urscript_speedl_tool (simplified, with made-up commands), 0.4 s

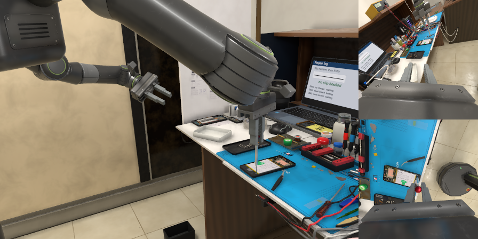R 190 311 731, 1 100 0, -72 0 -69, 15. L -69 258 1046, 79 37 -49, -61 53 -59, 30. Camera 428, -2 31 95, 100 7 0

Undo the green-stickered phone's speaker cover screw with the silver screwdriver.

right: speedl(in_tool([0.005, -0.007, 0.000, 0.00, 0.00, -1.92]), a=5)
right: rq_move(255)
left: speedl(in_tool([0.000, 0.000, 0.000, 0.00, 0.00, 0.00]), a=5)
left: rq_move(186)
